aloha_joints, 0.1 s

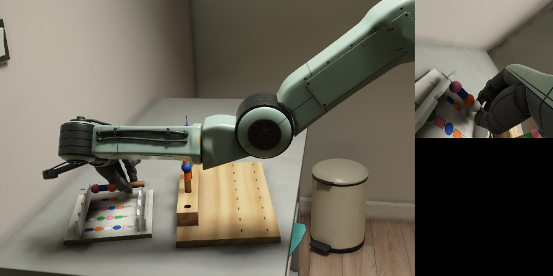R joints 11 46 46 -58 -100 73, 661 -313 51, -34 -27 -90, -7 -95 31, 10, tips 19 41 148, 31 70 150, 8 70 150, -14 51 68. Torso joints 590. Camera 587 813 567, -10 -93 -35, -99 12 -5
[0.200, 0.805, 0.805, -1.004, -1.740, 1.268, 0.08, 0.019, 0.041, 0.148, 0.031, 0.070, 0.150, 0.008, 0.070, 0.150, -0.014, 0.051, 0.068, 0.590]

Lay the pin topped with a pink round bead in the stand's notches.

[0.200, 0.800, 0.810, -1.003, -1.737, 1.275, 0.00, 0.020, 0.044, 0.147, 0.030, 0.068, 0.149, 0.008, 0.068, 0.149, -0.014, 0.051, 0.068, 0.590]
